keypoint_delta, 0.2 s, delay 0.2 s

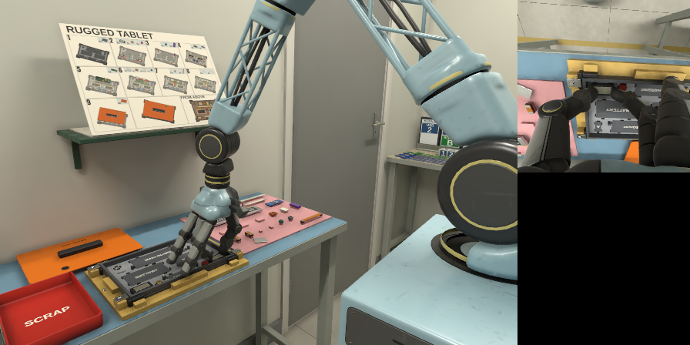R -109 415 809, -6 100 5, -74 -1 -68, 21, tips 0 -22 175, 30 107 171, 0 22 177, -30 107 171. Base. Camera 461, 0 25 97, 100 0 0

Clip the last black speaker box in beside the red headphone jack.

R500496501490499488512500509t500504499i500502499m500494499r500502499 B500500500
